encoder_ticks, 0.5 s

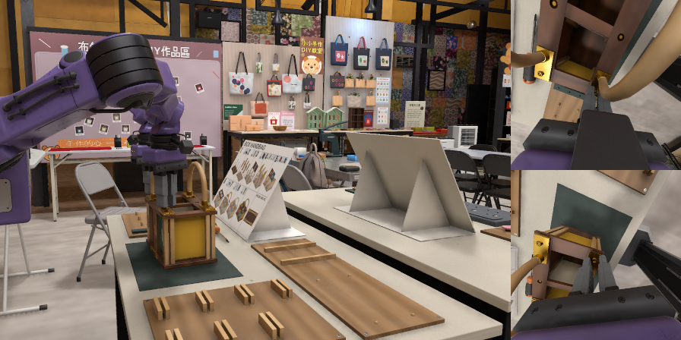R joints 122 44 66 121 -43 -94 -18, 407 -129 157, 0 0 -100, -90 -44 0, 15. L joints 134 24 53 113 -34 -75 6, 421 69 151, 0 -1 -100, -99 -15 0, 8. Torso joints 684. Base. Camera 143 -1082 363, 46 88 -14, 89 -46 0
3436,2553,2803,3426,1563,977,1845,15,3577,2324,2646,3330,1660,1192,2120,8,684,0,0,2048

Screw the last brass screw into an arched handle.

3436,2552,2803,3425,1563,977,1845,15,3524,2357,2695,3333,1625,1144,1872,0,684,0,0,2048
